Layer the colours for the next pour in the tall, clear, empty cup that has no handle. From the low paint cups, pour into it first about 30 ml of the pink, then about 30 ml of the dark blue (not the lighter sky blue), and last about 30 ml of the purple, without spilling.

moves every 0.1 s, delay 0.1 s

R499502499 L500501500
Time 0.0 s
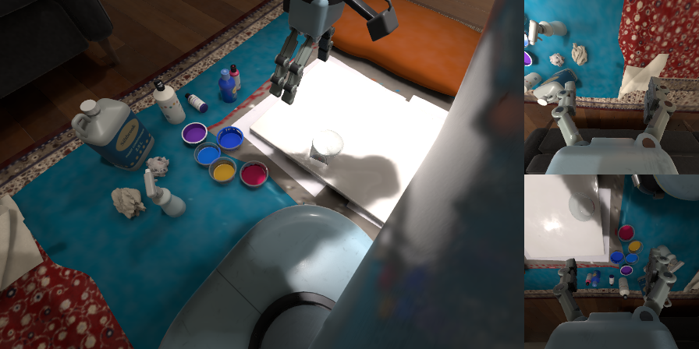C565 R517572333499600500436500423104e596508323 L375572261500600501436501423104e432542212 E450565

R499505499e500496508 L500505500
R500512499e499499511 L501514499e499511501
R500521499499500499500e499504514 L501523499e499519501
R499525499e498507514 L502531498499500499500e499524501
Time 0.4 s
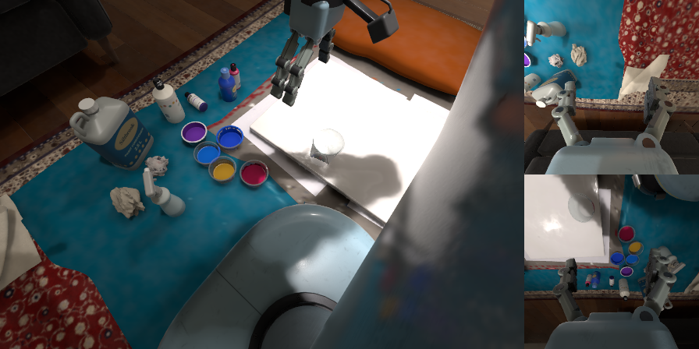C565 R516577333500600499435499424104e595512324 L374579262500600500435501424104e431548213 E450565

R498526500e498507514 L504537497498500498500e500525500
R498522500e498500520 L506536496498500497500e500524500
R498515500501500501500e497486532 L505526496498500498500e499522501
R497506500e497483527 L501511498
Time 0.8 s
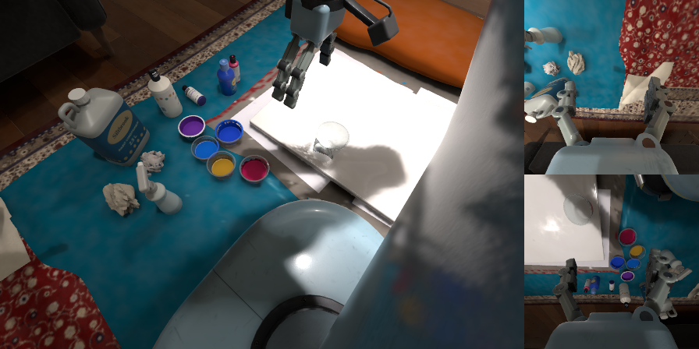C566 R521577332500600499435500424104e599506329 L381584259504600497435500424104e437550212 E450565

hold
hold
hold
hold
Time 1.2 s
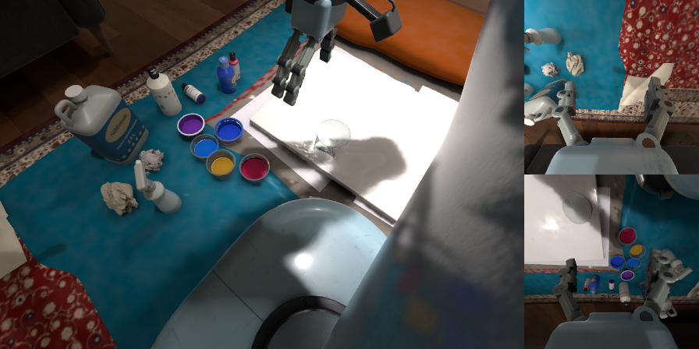C565 R518573331500600500435499424104e596500329 L377580259504600497435500424104e433546211 E450565

E520500
hold
hold
hold
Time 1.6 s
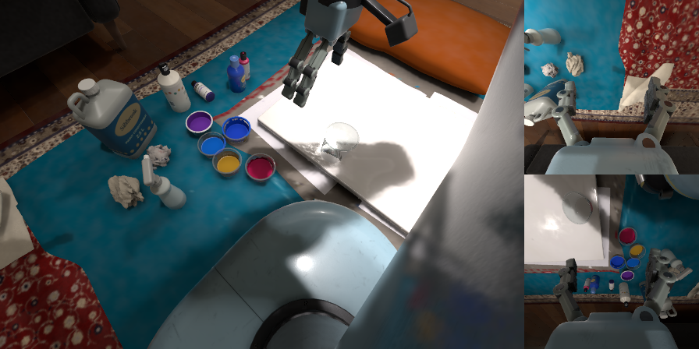C565 R525574332500600500432499427104e603501327 L381581265504600497432500427104e435548215 E454565

hold
hold
R498507499501497500500
R496513498502494500491
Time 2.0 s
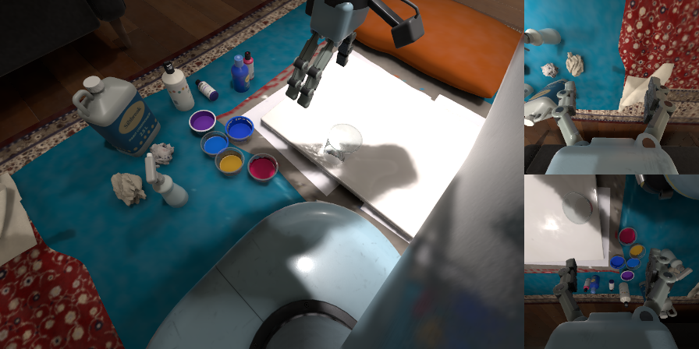C565 R527575331499600500432500427104e605504322 L382581268504600497431500428104e435548217 E454565

R494520496503491500500
R493526494504487499484
R491535492505482499500
R489542491506478499485
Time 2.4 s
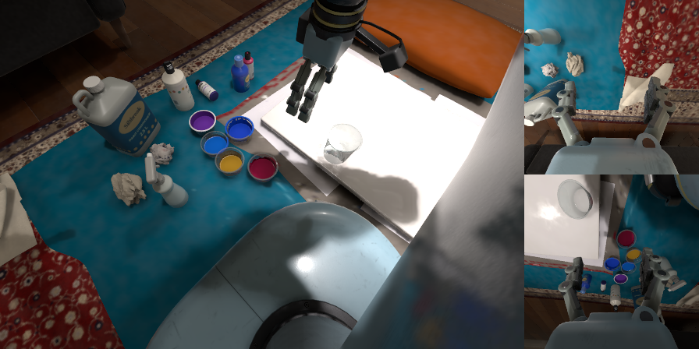C565 R524586329499600505447504415086e598526296 L382581268504600497431500428104e435548217 E454565

R488547489507475499500
R487549488508473499482
R487551488508472499500
R487551488508471499483
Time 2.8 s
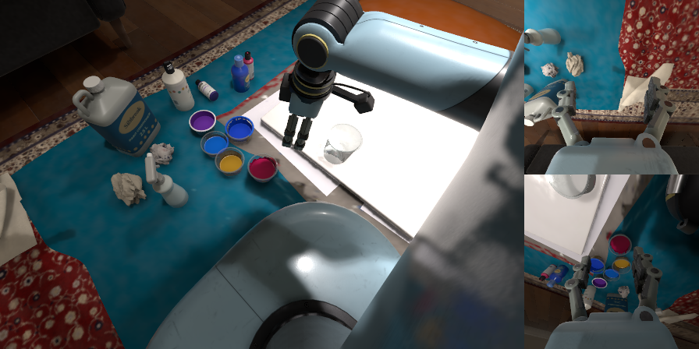C565 R518607324497599514484513402062e581537267 L382581268504600497431500428104e435548217 E454565

R487551488508471500500
R487550488508472500485
R488548489508474500500
R489544490507476500490
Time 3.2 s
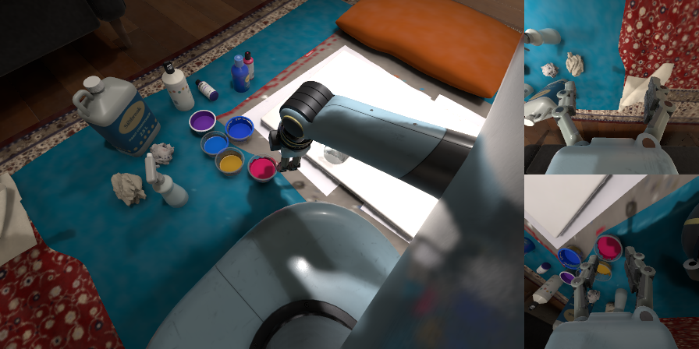C565 R512628319490597523524524406041e570540257 L382581268504600497431500428104e435548217 E454565

R490537491506480500500
R492529493505484500496
R495521495503488500500
R497514497502492500500
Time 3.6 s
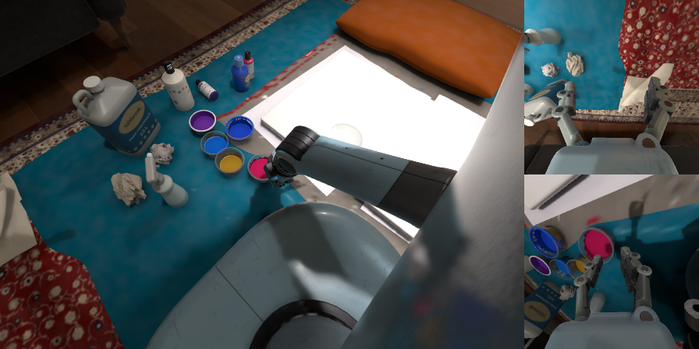C565 R508641316485595526546530417032e565542256 L382581268504600497431500428104e435548217 E454565

R499507498501496500500
R500503499
hold
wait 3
R500503501
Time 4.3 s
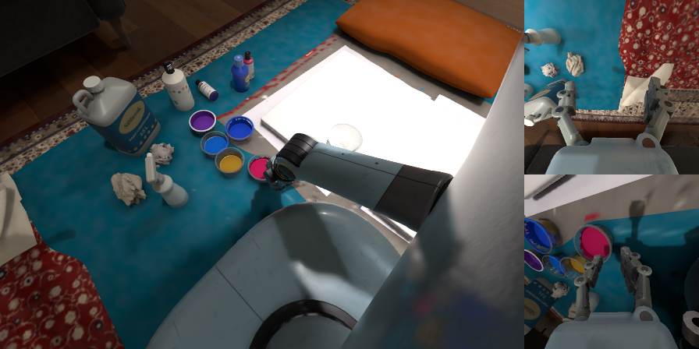C565 R508642316484595527549531419032e564542256 L382582268504600497431500428104e435548217 E454565

hold
hold
hold
R500504501
R499508502
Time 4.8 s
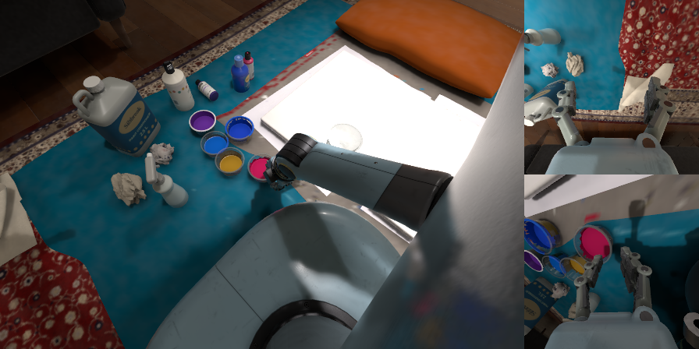C565 R508643316484595527549531419032e564542257 L382582268504600497431500428104e435548217 E454565

R497513504
R496516505
R496518506
R496519506
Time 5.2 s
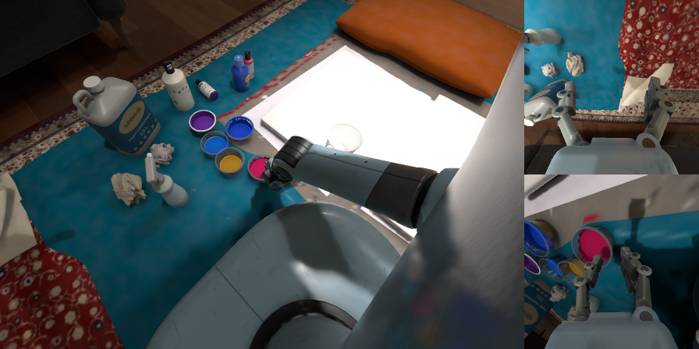C565 R506648318484595527549531419032e560545261 L382582268504600497431500428104e435548217 E454565

R497517505
R498514504
R499509503
R499506501
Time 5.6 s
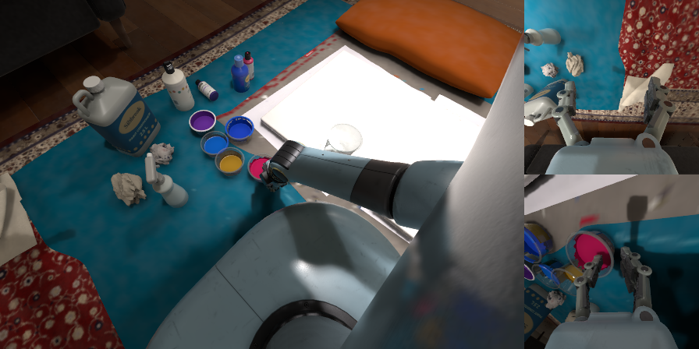C565 R505655320484595527549531419032e557547265 L382582268504600497431500428104e435548217 E454565

hold
hold
hold
R500502500499500500468
hold
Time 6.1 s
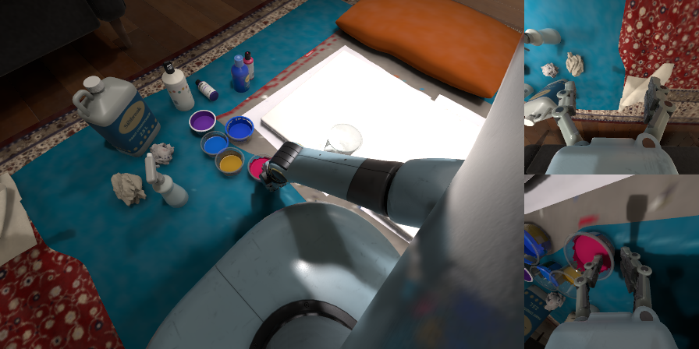C565 R505655320484595527549531419032e556547266 L382582268504600497431500428104e435548217 E454565

hold
hold
hold
hold
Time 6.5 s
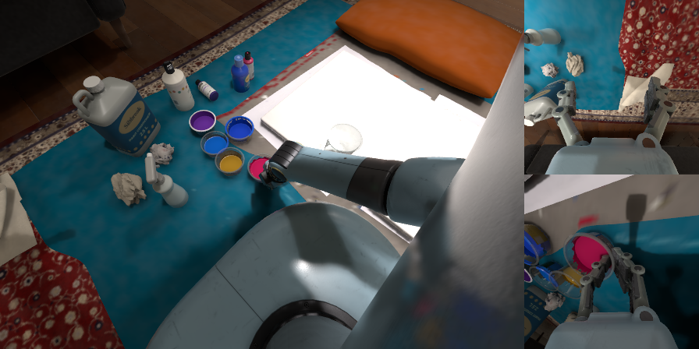C565 R505656320484595526549531419003e556547266 L382582268504600497431500428104e435548217 E454565

R500500500
R500497500
R500492500
R500487499
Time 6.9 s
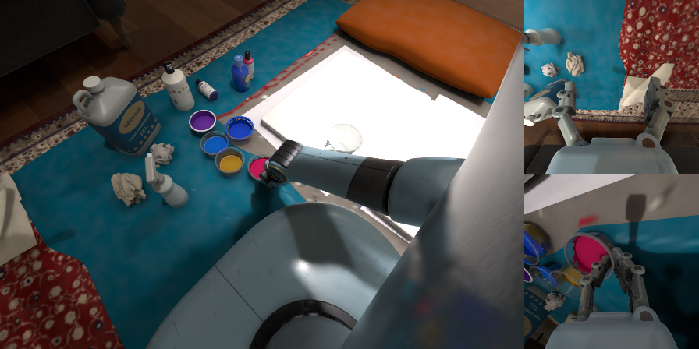C565 R505654320484595526549530418003e558547265 L382582268504600497431500428104e435548217 E454565

R500481499
R501476498
R502475497
R502477497
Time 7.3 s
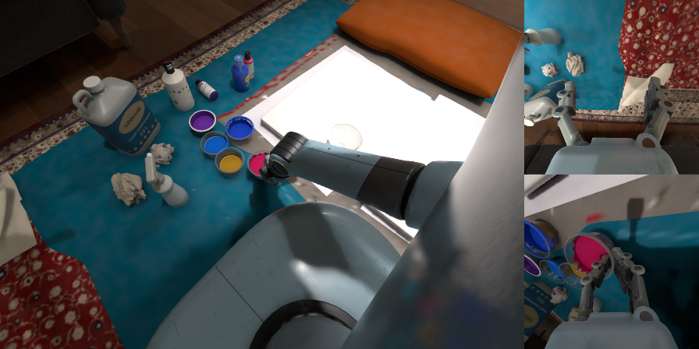C565 R505645319484595526549530418003e562544259 L382582268504600497431500428104e435548217 E454565

R502482497
R501488498
R500494499
hold
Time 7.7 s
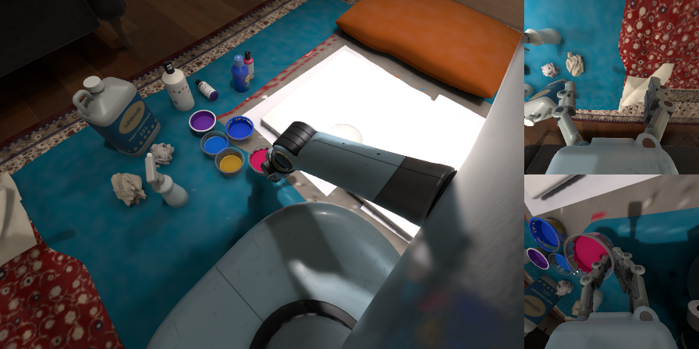C565 R506637318484595526549530418003e565542256 L382582268504600497431500428104e435548217 E454565

hold
hold
R503498501
R508493501
R514488501
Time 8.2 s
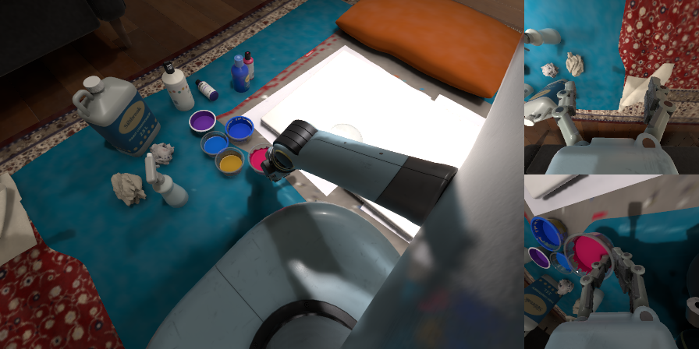C565 R507636318484595526549530418003e567541256 L382582268504600497431500428104e435548217 E454565

R520483502500500499500
R526477503499500499500
R531474504498500499500
R536475504498500499500
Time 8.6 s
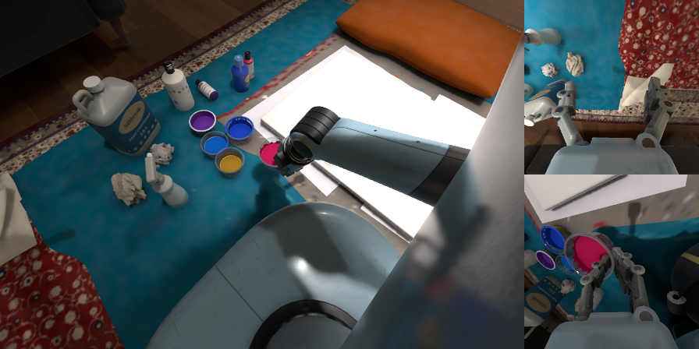C565 R517627319485596524550529418003e580535258 L382582268504600497431500428104e435548217 E454565

R539478504498500499500
R542483505498500499500
R544488505498500498500
R546494505498500498500
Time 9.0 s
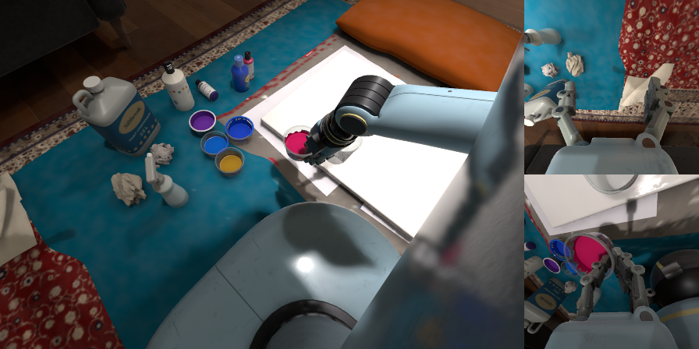C565 R535618321487597521550525417003e601522270 L382582268504600497431500428104e435548217 E454565

R547498505498500498500
R546500505496500497500
R542500505495500496500
R536500504494500496500
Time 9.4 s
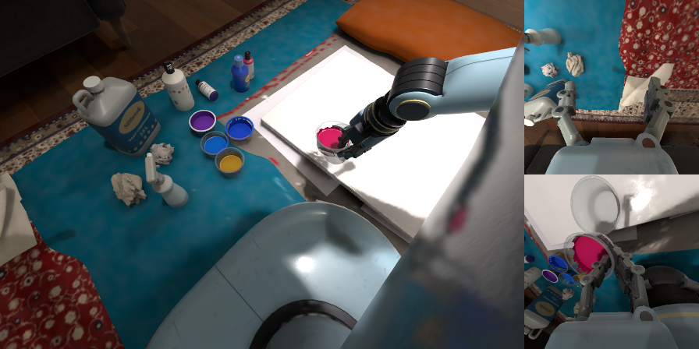C565 R555616323490598516551519416003e613506287 L382582268504600497431500428104e435548217 E454565

R530500504493500495500
R523501503493500495500
R516500503494500495500
R510500502495500496500
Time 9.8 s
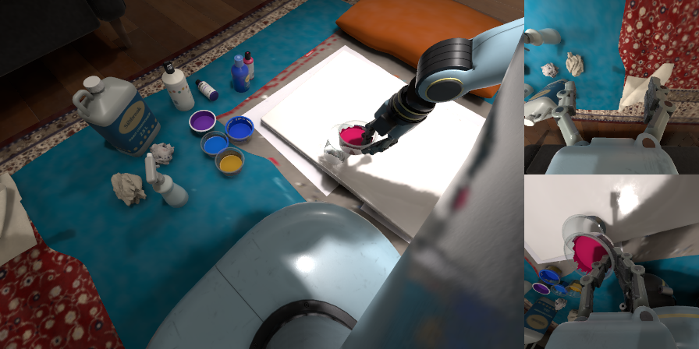C565 R566616325497600506552507415003e615500299 L382582268504600497431500428104e435548217 E454565

R506501502497500498500
R503501501499500499500
hold
R500502500500500500500
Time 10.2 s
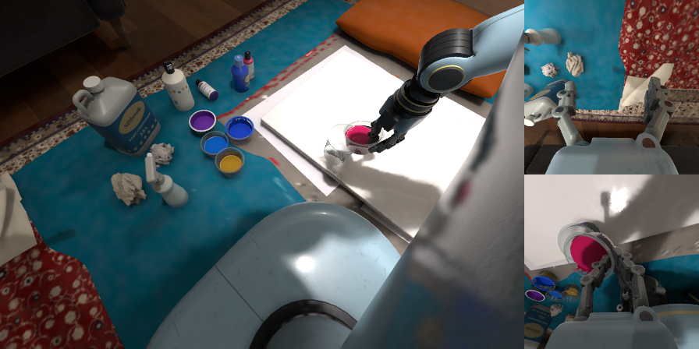C565 R569615325500600502552502415003e615499301 L382582268504600497431500428104e435548217 E454565

hold
hold
hold
hold
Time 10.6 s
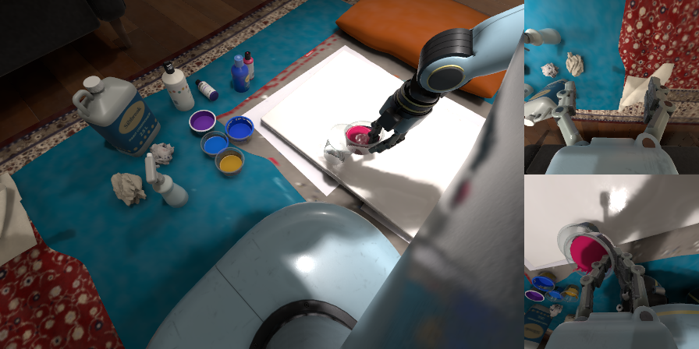C565 R569616325500600502552501415003e615499301 L382582268504600497431500428104e435548217 E454565

hold
hold
hold
hold
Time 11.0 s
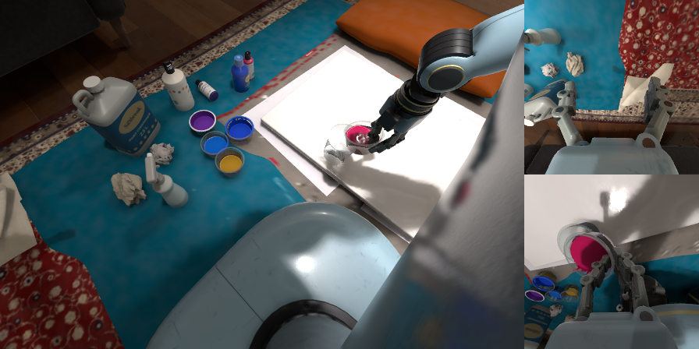C565 R569616325500600502552501415003e615499301 L382582268504600497431500428104e435548217 E454565

hold
hold
hold
hold
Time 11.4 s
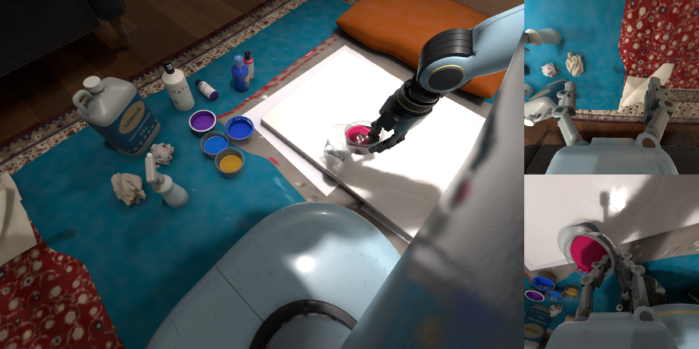C565 R569616325500600502552501415003e615499301 L382582268504600497431500428104e435548217 E454565

hold
hold
hold
hold
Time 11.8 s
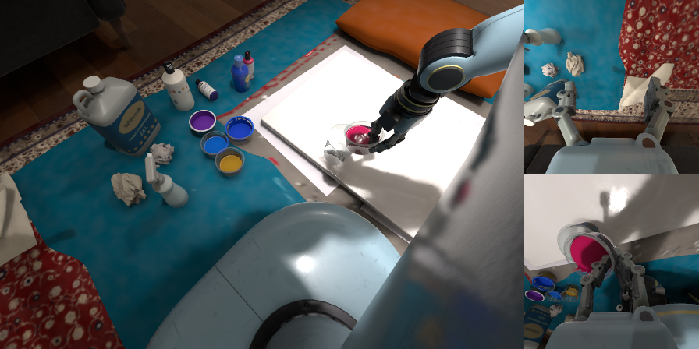C565 R569616325500600502552501415003e615499301 L382582268504600497431500428104e435548217 E454565

hold
hold
hold
hold
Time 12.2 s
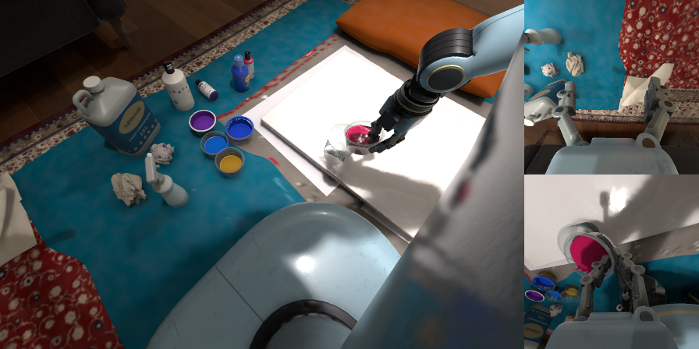C565 R569616325500600502552501415003e615499301 L382582268504600497431500428104e435548217 E454565

hold
hold
hold
hold
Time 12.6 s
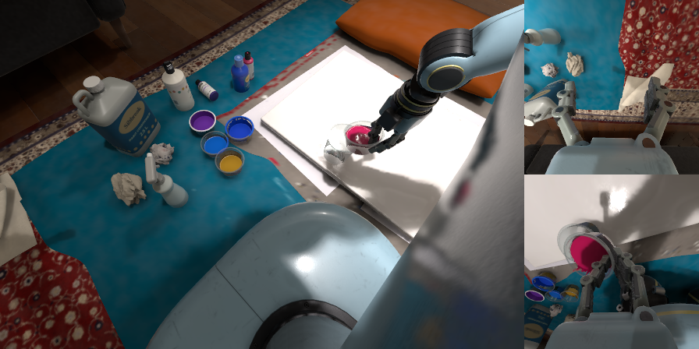C565 R569616325500600502552501415003e615499301 L382582268504600497431500428104e435548217 E454565

hold
hold
hold
R499500501499500499500
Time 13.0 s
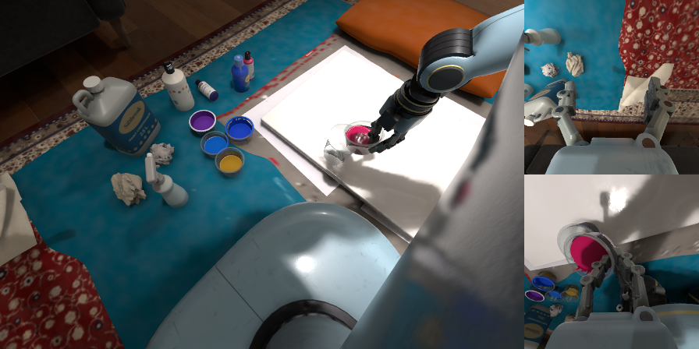C565 R569616325500600502552501415003e615499301 L382582268504600497431500428104e435548217 E454565

R499500501497500498500
R498499502494500496500
R498498502492500495500
R498497503490500494500
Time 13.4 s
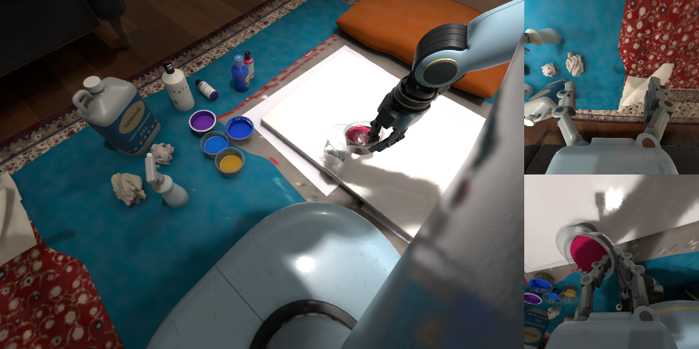C565 R568615325504600495552494415003e614500305 L382582268504600497431500428104e435548217 E454565

R498496504490500494500
R498496504490500494500
R498497503491500494500
R498499502494500496500
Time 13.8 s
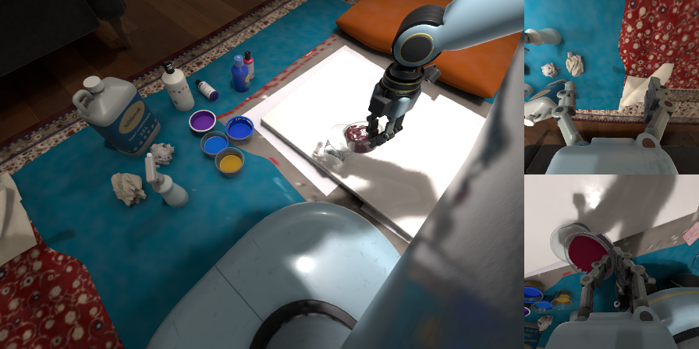C565 R568612326513597480551476417003e610504309 L382582268504600497431500428104e435548217 E454565

R499500502496500498500
R500501502498500499500
R499501501499500499500
R499501501499500499500
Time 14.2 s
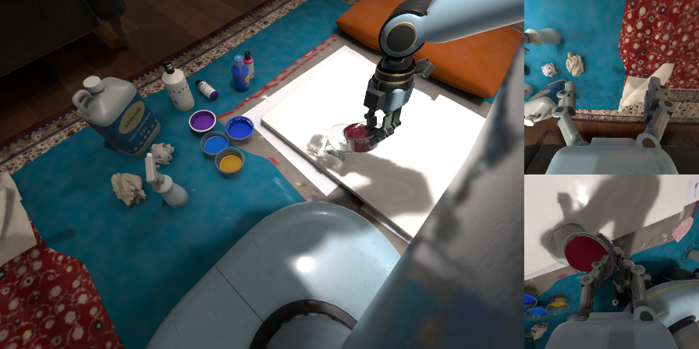C565 R567612327516595474550470419003e609507309 L382582268504600497431500428104e435548217 E454565

R500501501499500499500
R500501501
hold
R499501501499500499500
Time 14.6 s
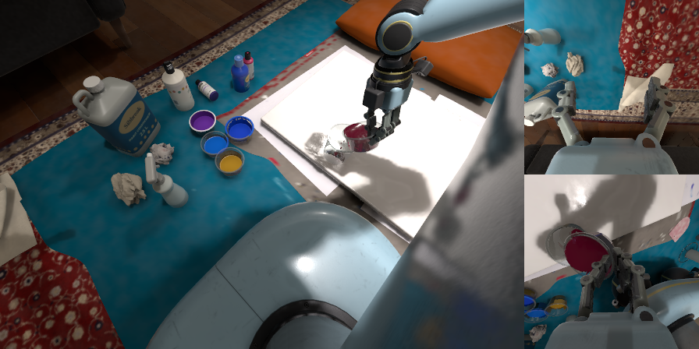C565 R567611327517595473549468419003e609507309 L382582268504600497431500428104e435548217 E454565

hold
R499501501499500499500
hold
R500501501499500500500
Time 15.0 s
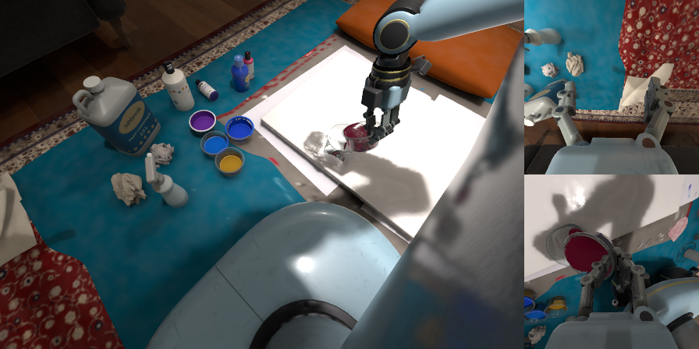C565 R567611328519594471549466420003e608509309 L382582268504600497431500428104e435548217 E454565

R500501501499500500500
R499501501499500499500
R499501500499500499500
hold
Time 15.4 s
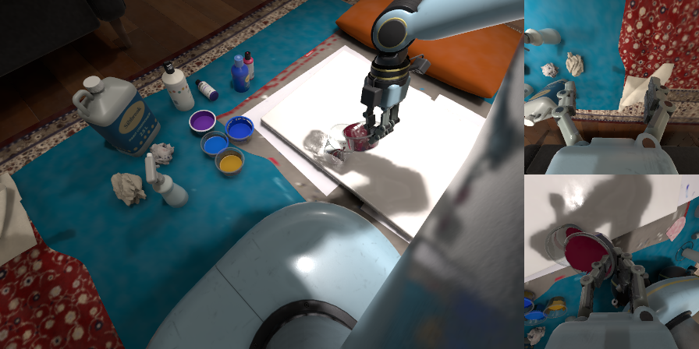C565 R567611328519593470549464420003e607510310 L382582268504600497431500428104e435548217 E454565

R500501501499500500500
R500501501499500499500
R499501501499500499500
hold
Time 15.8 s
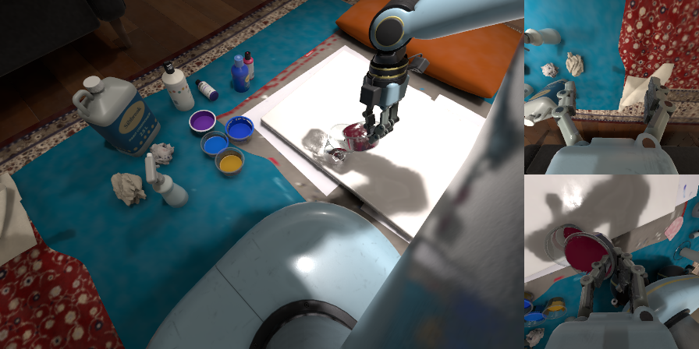C565 R567611328520593468548462421003e607510310 L382582268504600497431500428104e435548217 E454565

R500501501499500500500
R500501501499500499500
hold
hold
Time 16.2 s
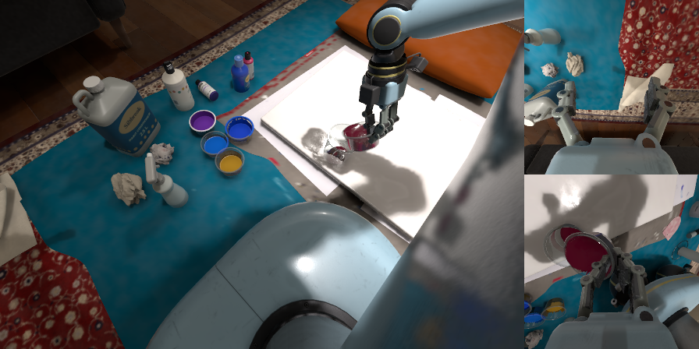C565 R566611328521592467548461422003e606511310 L382582268504600497431500428104e435548217 E454565

R500501501499500500500
R499501501499500499500
R499501501499500499500
hold
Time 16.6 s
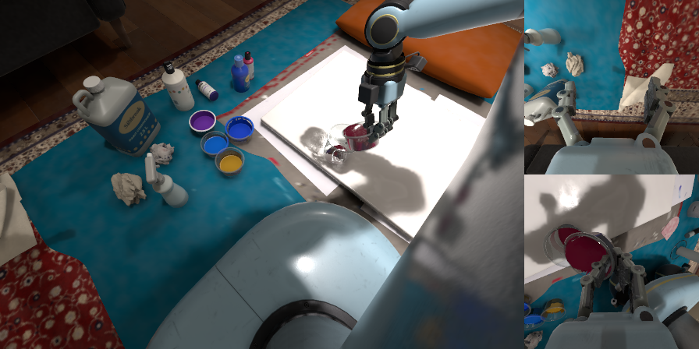C565 R566611328522591466548459422003e605512310 L382582268504600497431500428104e435548217 E454565

hold
R500502500502500501500
R501503499504500502500
R502505497508500505500
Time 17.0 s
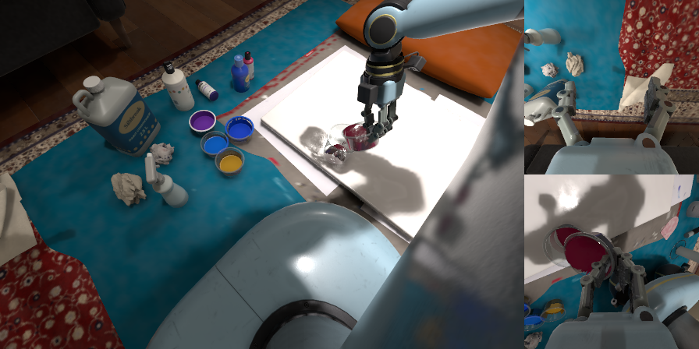C565 R566611328521592467548461422003e606511309 L382582268504600497431500428104e435548217 E454565

R503506496512500507500
R502507495514500509500
R501508495514500509500
R501508496513500509500
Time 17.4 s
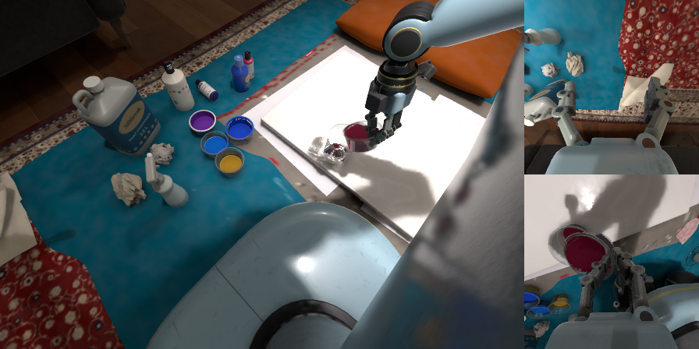C565 R568613326511598484551480416003e612502307 L382582268504600497431500428104e435548217 E454565

R501507496512500508500
R501506497510500506500
R501505498506500504500
R501504499503500502500
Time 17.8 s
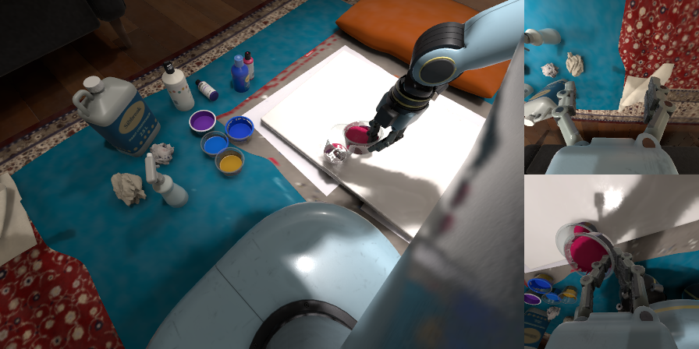C565 R568615325501600500552499414003e615499301 L382582268504600497431500428104e435548217 E454565

hold
hold
hold
hold
